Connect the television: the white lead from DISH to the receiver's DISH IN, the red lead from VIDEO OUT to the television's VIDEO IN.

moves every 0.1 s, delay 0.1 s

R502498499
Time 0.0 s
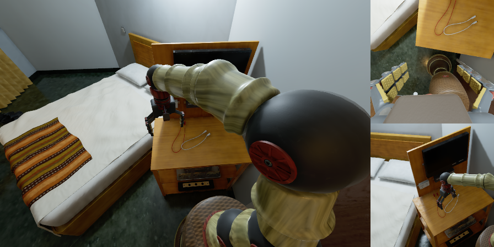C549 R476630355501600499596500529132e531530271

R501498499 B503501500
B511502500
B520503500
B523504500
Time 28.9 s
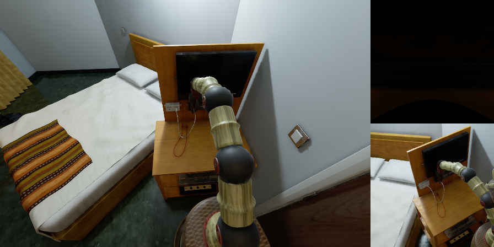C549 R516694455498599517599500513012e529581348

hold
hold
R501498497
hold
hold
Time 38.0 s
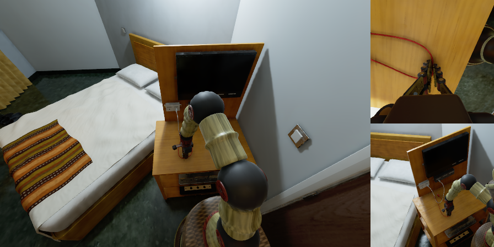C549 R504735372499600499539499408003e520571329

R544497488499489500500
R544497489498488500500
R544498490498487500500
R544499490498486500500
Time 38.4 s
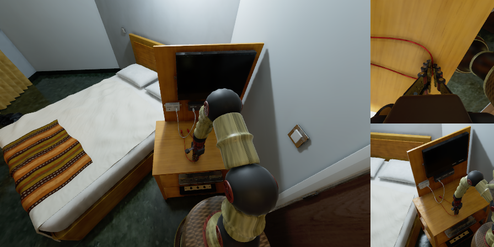C549 R523734368498600497554499416003e532569328

R544499491499487501500
R545498493499487501500
R545499494499487500500
R544499495499487500500
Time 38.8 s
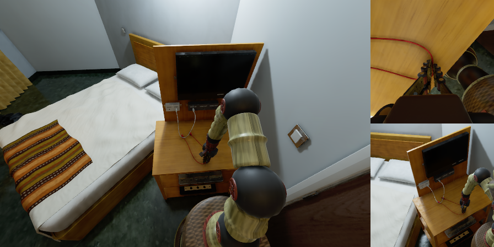C549 R539734365496600495568499427003e542568327

R544500496499487501500
R545501498499488501500
R545502499499490500500
R544502500499491500500
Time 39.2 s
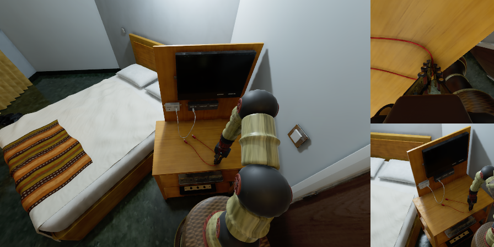C549 R561735363494600492582500442003e558570327

R540502500500493500500
R536502500500495499500
R528502500500497499500
R518501500
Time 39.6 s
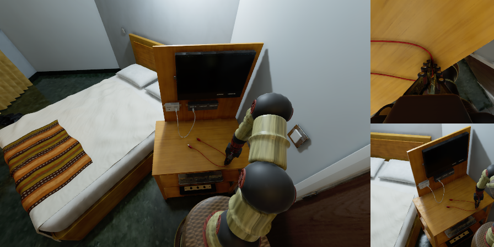C549 R576737363494599492586501450003e565573327

R508499500
R502498499
hold
hold
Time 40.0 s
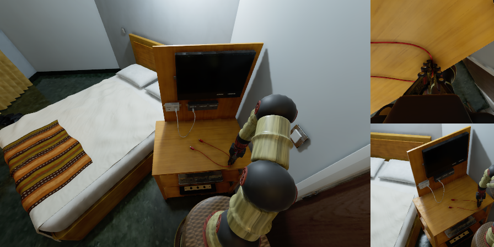C549 R581737363495599491587500451003e568574327

hold
hold
R498499499
hold
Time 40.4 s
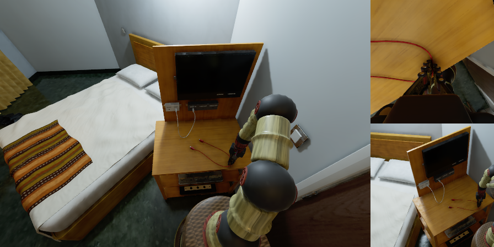C549 R581737363495599491587500451003e568574327

hold
hold
hold
R500498499500500500526
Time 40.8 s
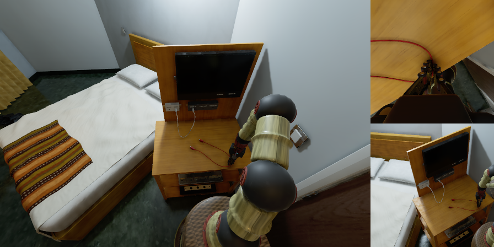C549 R581737363495599491587500451003e568574327

hold
hold
hold
hold
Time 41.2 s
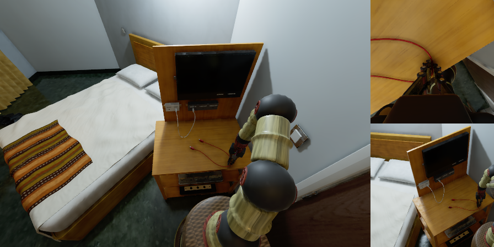C549 R581737364495599491587500451009e568574327

hold
hold
hold
hold
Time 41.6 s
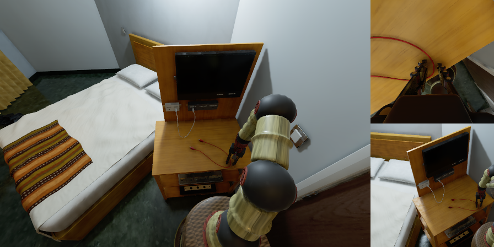C549 R581737364495599491587500451030e568574327

hold
R497491500501498500500
R495483503501494501500
R489474509502489502500
R482469516503484502500
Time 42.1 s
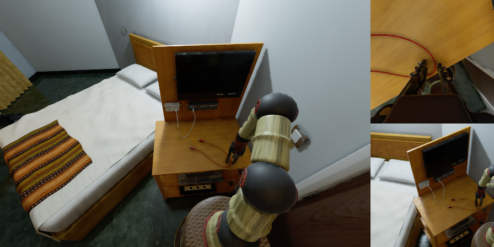C549 R579733365494600492590502456030e567571326

R474469524504477503500
R469474529505472504500
R468480532506470504500
R468484532507470504500
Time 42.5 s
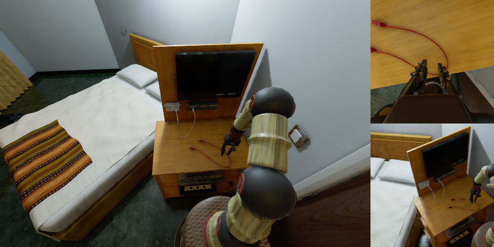C549 R567720378492600497600508497030e558564323

R469487530507470504500
R470488528507470503500
R469487528508470503500
R468487530508470503500
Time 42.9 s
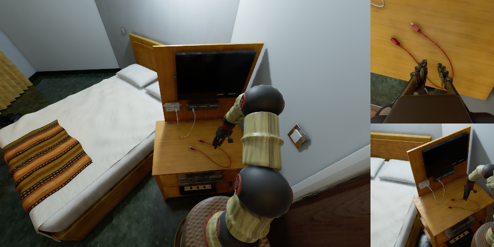C549 R555716389488599501592511537030e553564325

R467490532508470502500
R467496532509471501500
R469511530509473501500
R474525525508475501500
